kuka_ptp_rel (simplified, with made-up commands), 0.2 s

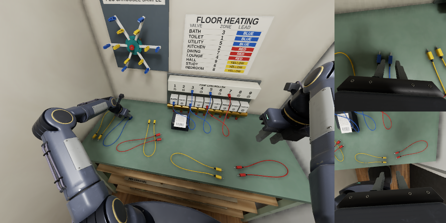R joints -99 34 -124 98 14 85 -26, 345 -257 364, 15 0 -99, -1 -100 0, 32. L joints 40 51 28 68 -30 37 -28, 649 415 53, 48 -14 -87, -27 -96 1, 28. Torso joints 510. Base. Camera 54 16 709, 72 13 -69, 18 -98 0

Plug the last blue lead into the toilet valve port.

R: PTP_REL {A1 -0.14, A2 0.04, A3 -0.20, A4 0.16, A5 -0.02, A6 -0.06, A7 -0.10}
L: PTP_REL {A1 -0.02, A2 -0.11, A3 0.03, A4 0.00, A5 0.04, A6 0.11, A7 0.01}
